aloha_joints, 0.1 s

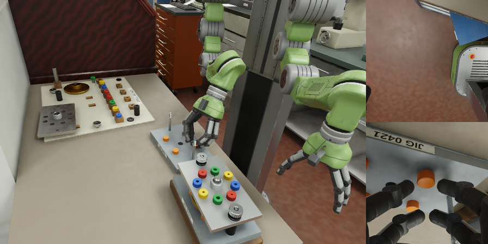R joints -52 -4 43 77 120 115 91, 460 144 51, 50 5 -86, -13 99 -2, 24, tips 18 -21 146, 18 19 146, -18 10 143, -18 -10 143. L joints 44 -24 82 56 117 152 162, 358 467 72, 0 0 -100, 0 -100 0, 126, tips 18 74 147, 18 -74 147, -18 -74 147, -18 74 147. Torso joints 738. Base. Camera 914 590 520, -57 -63 -53, -77 64 7
[0.771, -0.423, 1.437, 0.980, 2.034, 2.651, 2.835, 1.00, 0.018, 0.074, 0.147, 0.018, -0.074, 0.147, -0.018, -0.074, 0.147, -0.018, 0.074, 0.147, -0.916, -0.065, 0.744, 1.341, 2.099, 1.999, 1.588, 0.19, 0.018, -0.021, 0.146, 0.018, 0.019, 0.146, -0.018, 0.010, 0.143, -0.018, -0.010, 0.143, 0.738, 0.000, 0.000, 0.000]

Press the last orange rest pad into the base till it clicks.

[0.771, -0.423, 1.437, 0.980, 2.034, 2.651, 2.835, 1.00, 0.018, 0.074, 0.147, 0.018, -0.074, 0.147, -0.018, -0.074, 0.147, -0.018, 0.074, 0.147, -0.913, -0.066, 0.760, 1.343, 2.087, 2.023, 1.566, 0.20, 0.018, -0.020, 0.146, 0.018, 0.021, 0.145, -0.018, 0.019, 0.146, -0.018, -0.019, 0.146, 0.738, 0.000, 0.000, 0.000]
